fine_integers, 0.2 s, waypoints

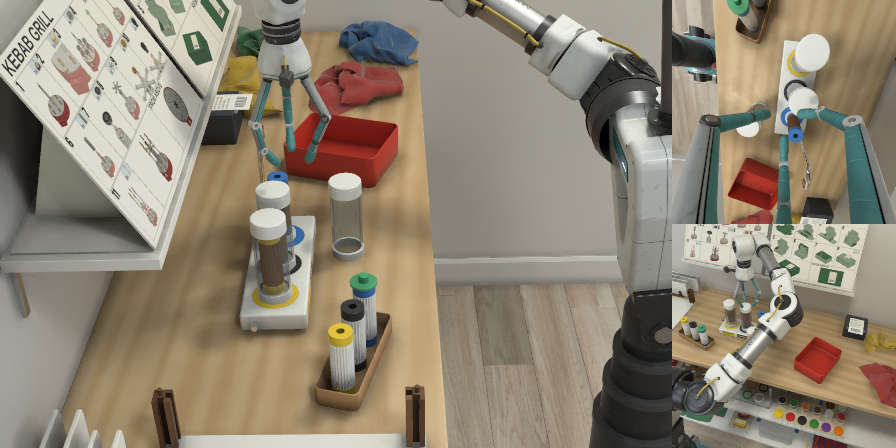R 598 -112 241, 0 1 -100, 93 -36 0, 46, tips 0 -30 199, 26 15 199, -25 14 200. Base. Camera 401 1331 1042, 8 -84 -54, -100 -6 -5
59785,-11219,24148,-25904,-17676,-28,4593,0,-2959,19940,2594,1462,19932,-2485,1443,19992,0,0,0

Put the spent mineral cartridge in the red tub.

62694,-16240,23322,-25963,-17713,-6,4561,0,-2950,19942,2652,1471,19933,-2479,1460,19977,1,-2,-1
